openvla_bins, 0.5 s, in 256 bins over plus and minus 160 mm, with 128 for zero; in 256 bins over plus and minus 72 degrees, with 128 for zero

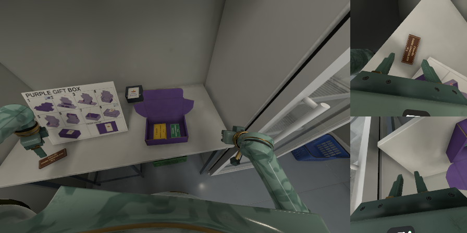R 250 78 553, 5 -6 100, -100 -8 4, 30. L -621 148 543, -27 74 62, -64 -61 46, 72. Base. Head 5 52. Camera 1493, 0 -62 -78

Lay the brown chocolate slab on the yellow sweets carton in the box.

128 128 128 128 128 128 70 114 131 126 125 130 132 167 128 128 128 128 128
